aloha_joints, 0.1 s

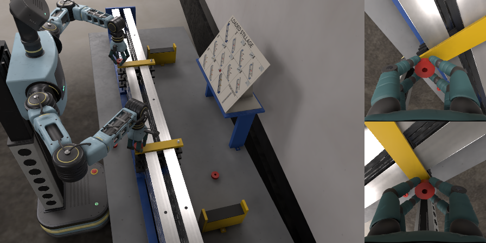R joints 96 76 -97 123 90 -88 167, 395 -296 263, 0 0 -100, -51 -86 0, 14, tips 20 -16 130, 19 14 131, -19 14 130, -19 -15 130. L joints 70 78 -70 124 87 -93 -167, 387 304 263, 0 0 -100, 84 -53 0, 14, tips 19 14 130, 19 -17 130, -19 -15 130, -19 13 130. Torso joints 739. Base. Camera 307 -1061 1265, 23 64 -74, 96 -25 8
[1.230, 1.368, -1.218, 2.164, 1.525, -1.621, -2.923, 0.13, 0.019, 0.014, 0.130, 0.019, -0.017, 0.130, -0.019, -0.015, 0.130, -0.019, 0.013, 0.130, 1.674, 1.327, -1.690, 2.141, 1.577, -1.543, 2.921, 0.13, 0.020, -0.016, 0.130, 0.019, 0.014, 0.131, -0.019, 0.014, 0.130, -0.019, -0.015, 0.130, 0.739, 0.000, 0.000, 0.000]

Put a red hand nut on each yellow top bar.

[1.230, 1.368, -1.219, 2.161, 1.523, -1.623, -2.921, 0.18, 0.019, 0.017, 0.130, 0.019, -0.020, 0.130, -0.019, -0.018, 0.130, -0.019, 0.017, 0.130, 1.673, 1.323, -1.690, 2.138, 1.576, -1.539, 2.919, 0.18, 0.019, -0.020, 0.130, 0.019, 0.018, 0.131, -0.019, 0.017, 0.130, -0.019, -0.019, 0.130, 0.739, 0.000, 0.000, 0.000]
